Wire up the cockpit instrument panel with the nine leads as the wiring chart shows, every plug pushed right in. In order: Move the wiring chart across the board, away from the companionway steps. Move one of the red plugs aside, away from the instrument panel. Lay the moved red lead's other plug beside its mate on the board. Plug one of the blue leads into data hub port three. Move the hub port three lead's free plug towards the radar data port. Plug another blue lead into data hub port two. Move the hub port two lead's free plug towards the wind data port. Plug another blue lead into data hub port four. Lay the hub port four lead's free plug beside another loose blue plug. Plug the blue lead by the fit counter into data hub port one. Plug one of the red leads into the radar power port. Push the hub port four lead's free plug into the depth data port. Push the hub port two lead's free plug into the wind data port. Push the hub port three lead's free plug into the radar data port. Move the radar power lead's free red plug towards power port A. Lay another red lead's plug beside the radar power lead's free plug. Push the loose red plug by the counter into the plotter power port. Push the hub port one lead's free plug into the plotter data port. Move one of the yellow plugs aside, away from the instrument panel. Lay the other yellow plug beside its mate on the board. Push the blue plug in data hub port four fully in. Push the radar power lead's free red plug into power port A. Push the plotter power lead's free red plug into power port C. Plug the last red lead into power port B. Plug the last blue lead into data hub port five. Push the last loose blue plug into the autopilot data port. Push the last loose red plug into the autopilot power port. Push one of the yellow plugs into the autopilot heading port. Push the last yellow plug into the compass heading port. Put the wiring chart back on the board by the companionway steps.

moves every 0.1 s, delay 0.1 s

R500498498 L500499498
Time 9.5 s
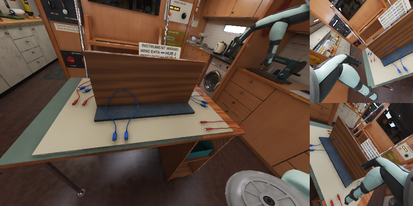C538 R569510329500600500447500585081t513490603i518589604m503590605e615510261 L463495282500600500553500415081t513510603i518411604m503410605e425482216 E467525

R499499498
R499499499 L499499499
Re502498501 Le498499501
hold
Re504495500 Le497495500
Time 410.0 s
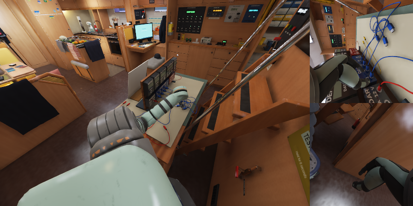C543 R567720169500600500580500561013t513522605i513557605m506537562e518614132 L522624399442575533450500413012t513478604i513442605m506464560e476615330 E562542

L500498500m500500501
hold
L499498500500501500500
L496491500500504500500
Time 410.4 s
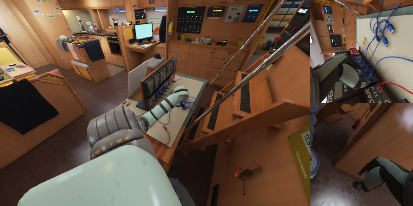C543 R567720168500600500580500561013t513522605i513557605m506537562e518614132 L523624399442575533450500413013t513478604i513442605m506464562e478615329 E562542

L492481501500509500500
L487471502500514500500
L483464502500517500500
L485468502500515500500e474488510
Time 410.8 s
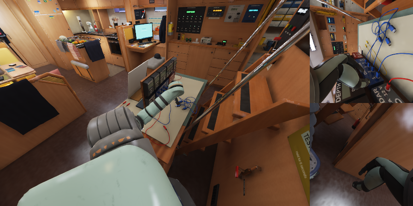C543 R567720168500600500580500561013t513522605i513557605m506537562e518614132 L519614400449575542437500423013t513478604i513442605m506464562e471613331 E562542

L489477502500511500500
L495487501
L499495500
L501498500500500501500
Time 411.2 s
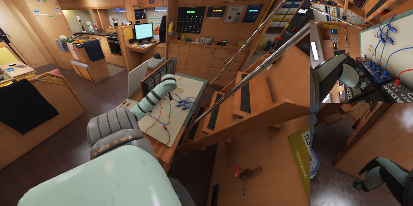C543 R567720168500600500580500561013t513522605i513557605m506537562e519614132 L516606401455574549427500432013t513478604i513442605m506464562e463609334 E562542

hold
B501500499
B504502490
B508505473
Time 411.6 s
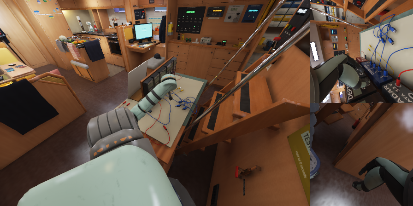C543 R567720169500600500580500561013t513522605i513557605m506537562e519614132 L516606401454574549427500432013t513478604i513442605m506464562e463609335 E562542

B514508456
B518510446
B518511443
B517510448
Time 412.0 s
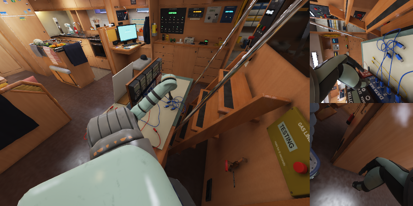C543 R567720169500600500580500561013t513522605i513557605m506537562e521614131 L516606401454574549427500432013t513478604i513442605m506464562e461609333 E562542

L499498498 B513507460
B507504477
hold
hold
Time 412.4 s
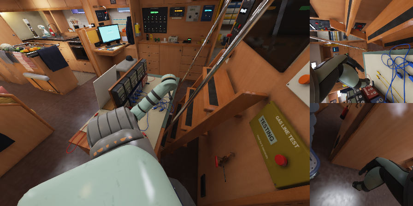C543 R566719168500600499580501561013t513522605i513557605m506537562e518614130 L515606400454574549427499432013t513478604i513442605m506464562e462609333 E562542

hold
hold
hold
hold
